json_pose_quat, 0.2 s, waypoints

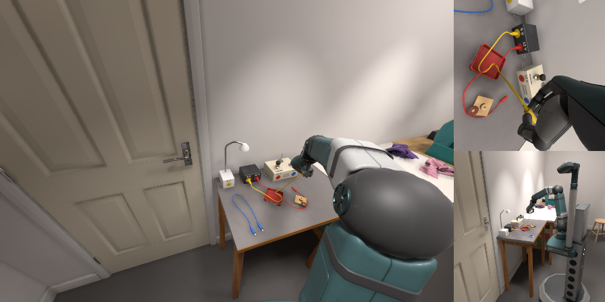R 537 -227 192, -1 -57 -82, 88 39 -28, 1, tips 18 35 106, 18 57 107, 7 44 63. Base. Camera 29 167 664, 84 -5 -54, -6 -100 0
{"arm": {"position": [0.537, -0.227, 0.192], "rotation": [0.150, 0.490, 0.819, -0.258], "gripper": 0.001, "thumb": [0.018, 0.035, 0.106], "index": [0.018, 0.057, 0.107], "middle": [0.007, 0.044, 0.063]}, "base": [0.000, 0.000, 0.000]}

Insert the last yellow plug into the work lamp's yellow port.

{"arm": {"position": [0.546, -0.161, 0.207], "rotation": [0.161, 0.377, 0.869, -0.276], "gripper": 0.000, "thumb": [0.020, 0.049, 0.098], "index": [0.021, 0.043, 0.099], "middle": [0.007, 0.045, 0.063]}}
